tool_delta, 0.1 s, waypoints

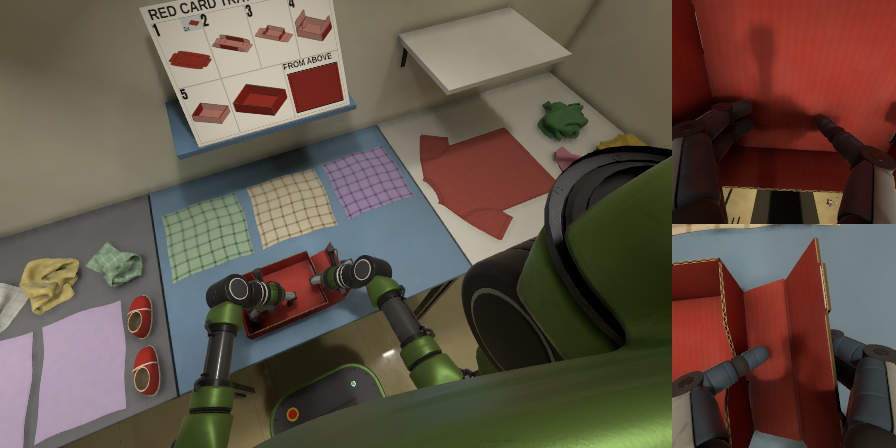R -18 917 370, -17 86 48, 93 -2 37, 29, tips 0 -24 129, 12 22 131, -12 23 131. L -178 922 256, -1 100 1, 93 1 37, 69, tips 0 44 144, 12 -42 145, -12 -42 145. Base. Camera 940, 0 86 51, 100 0 0

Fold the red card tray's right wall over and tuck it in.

R503497502496500501498t500498502i500495497m500499499 L496499509500499500504t500503501i500501500m500499501 B500500500
